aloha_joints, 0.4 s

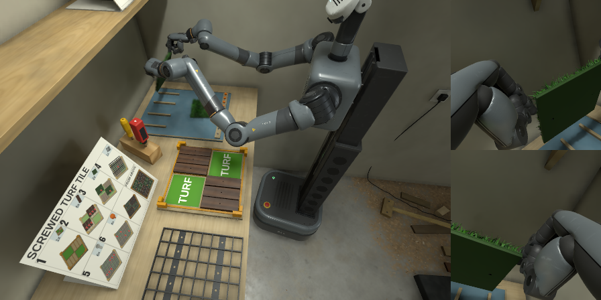R joints 58 14 -18 72 10 -61 40, 817 -83 1139, 43 22 -88, 90 -8 42, 0, tips 23 44 81, 23 47 124, 6 44 75, -13 40 67. L joints 53 25 -19 82 34 -56 32, 792 95 1136, 36 -42 -84, -90 7 -42, 0, tips 23 -44 80, 23 -47 124, 6 -44 75, -13 -40 67. Torso joints 674. Base. Camera 189 887 1726, 21 -60 -77, -95 -32 0
[0.917, 0.437, -0.336, 1.423, 0.596, -0.969, 0.558, 0.00, 0.023, -0.044, 0.080, 0.023, -0.047, 0.124, 0.006, -0.044, 0.075, -0.013, -0.040, 0.067, 1.012, 0.244, -0.309, 1.253, 0.170, -1.059, 0.691, 0.00, 0.023, 0.044, 0.081, 0.023, 0.047, 0.124, 0.006, 0.044, 0.075, -0.013, 0.040, 0.067, 0.674, 0.000, 0.000, 0.000]

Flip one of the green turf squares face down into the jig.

[0.917, 0.435, -0.336, 1.425, 0.599, -0.966, 0.560, 0.00, 0.023, -0.045, 0.080, 0.023, -0.050, 0.125, 0.006, -0.044, 0.075, -0.013, -0.040, 0.067, 1.014, 0.239, -0.313, 1.254, 0.169, -1.058, 0.693, 0.00, 0.023, 0.044, 0.081, 0.024, 0.045, 0.123, 0.006, 0.044, 0.075, -0.013, 0.040, 0.067, 0.674, -0.077, 0.002, -0.047]
